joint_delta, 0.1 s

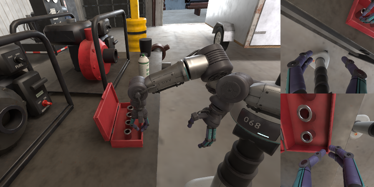R joints 134 -14 -39 83 -142 67 -8, 383 -265 75, 1 -2 -100, -87 49 -2, 4, tips 0 -8 95, 8 8 97, -8 6 96. L joints 123 2 86 88 111 74 -25, 306 -91 138, 22 -24 -95, -37 -92 15, 56, tips 0 34 96, 8 -33 97, -8 -33 97. Torso joints 289. Camera 596 53 473, -48 -69 -54, -80 60 -5

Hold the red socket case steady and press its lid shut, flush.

R503513469462485514509521t500488501i500511500m500512501 L466504490519435422454494t500496500i500506499m500506499
